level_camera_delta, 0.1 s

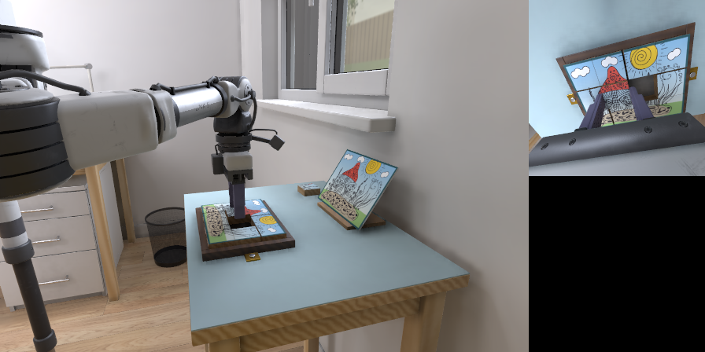R -60 236 586, 0 100 0, 26 0 -97, 44. Base. Camera 1013, 0 28 96, 100 2 0

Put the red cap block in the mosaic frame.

R500500500500500500514
